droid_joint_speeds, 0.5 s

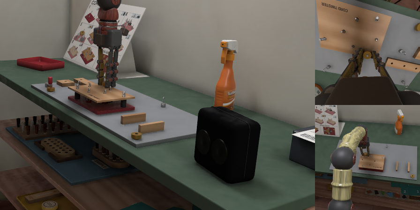R joints -12 18 27 81 0 55 167, 635 134 79, 0 0 -100, -44 90 0, 32. Torso joints 295. Base. Camera 68 -1362 435, 44 86 -26, 89 -44 7

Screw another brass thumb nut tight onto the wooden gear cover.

[-0.02, -0.06, -0.04, 0.01, 0.00, 0.10, -0.09, 0.70, 0.000, 0.000, 0.000, 0.000]
